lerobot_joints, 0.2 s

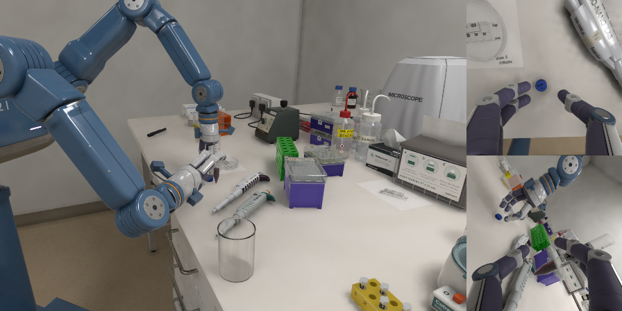R joints 110 -16 73 109 -83 -118, 621 129 1031, 9 100 0, 46 -4 88, 48, tips 0 -32 146, 12 24 146, -12 42 147. L joints 141 20 103 -25 -38 137, 527 320 946, 0 -1 -100, 65 -76 1, 42, tips 0 30 145, 12 -29 146, -12 -29 146. Torso joints 740. Camera 919 -488 1311, -34 88 -34, 93 36 1
{"right_j1.pos": 110.0, "right_j2.pos": -15.8, "right_j3.pos": 73.3, "right_j4.pos": 109.4, "right_j5.pos": -82.8, "right_j6.pos": -117.6, "right_grip.pos": 38, "right_thumb_x.pos": 0.0, "right_thumb_y.pos": -32.4, "right_thumb_z.pos": 145.9, "right_index_x.pos": 11.5, "right_index_y.pos": 23.8, "right_index_z.pos": 145.8, "right_middle_x.pos": -11.5, "right_middle_y.pos": 41.9, "right_middle_z.pos": 146.7, "left_j1.pos": 141.2, "left_j2.pos": 20.2, "left_j3.pos": 103.3, "left_j4.pos": -25.2, "left_j5.pos": -37.6, "left_j6.pos": 137.4, "left_grip.pos": 33, "left_thumb_x.pos": 0.0, "left_thumb_y.pos": 30.0, "left_thumb_z.pos": 145.3, "left_index_x.pos": 11.5, "left_index_y.pos": -29.1, "left_index_z.pos": 146.5, "left_middle_x.pos": -11.5, "left_middle_y.pos": -29.1, "left_middle_z.pos": 146.1, "t1.pos": 740.2}

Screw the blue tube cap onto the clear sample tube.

{"right_j1.pos": 110.0, "right_j2.pos": -15.8, "right_j3.pos": 73.3, "right_j4.pos": 109.4, "right_j5.pos": -82.8, "right_j6.pos": -117.6, "right_grip.pos": 37, "right_thumb_x.pos": 0.0, "right_thumb_y.pos": -32.7, "right_thumb_z.pos": 145.9, "right_index_x.pos": 11.5, "right_index_y.pos": 65.6, "right_index_z.pos": 143.2, "right_middle_x.pos": -11.5, "right_middle_y.pos": -3.4, "right_middle_z.pos": 132.8, "left_j1.pos": 141.1, "left_j2.pos": 20.4, "left_j3.pos": 103.3, "left_j4.pos": -25.4, "left_j5.pos": -37.5, "left_j6.pos": 137.4, "left_grip.pos": 28, "left_thumb_x.pos": 0.0, "left_thumb_y.pos": 25.0, "left_thumb_z.pos": 145.3, "left_index_x.pos": 11.5, "left_index_y.pos": -24.1, "left_index_z.pos": 146.5, "left_middle_x.pos": -11.5, "left_middle_y.pos": -25.1, "left_middle_z.pos": 146.1, "t1.pos": 740.2}
